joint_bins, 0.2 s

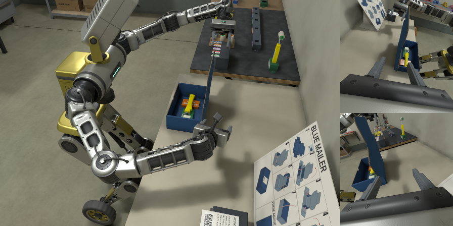R joints 74 51 -62 76 -45 65 -66, 558 -169 960, 19 91 -38, 98 -20 3, 86. L joints 101 48 -78 48 -41 103 -75, 527 287 1051, -2 -82 -57, -100 2 0, 60. Torso joints 280. Base. Camera 544 -900 1658, -16 73 -66, 98 21 -1

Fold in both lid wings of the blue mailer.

128 128 128 127 128 128 128 198 128 127 128 127 128 128 128 138 128 128 128 128
